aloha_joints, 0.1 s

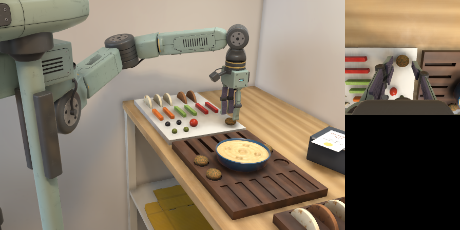R joints -21 100 83 82 81 98 149, 766 -203 65, 0 0 -100, -52 -85 0, 46. Torso joints 618. Base. Camera -270 -729 517, 74 55 -38, 60 -80 2
[-0.369, 1.748, 1.452, 1.432, 1.413, 1.712, 2.608, 0.38, 0.618, 0.000, 0.000, 0.000]

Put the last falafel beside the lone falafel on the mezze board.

[-0.371, 1.730, 1.467, 1.441, 1.428, 1.694, 2.604, 0.38, 0.618, 0.000, 0.000, 0.000]
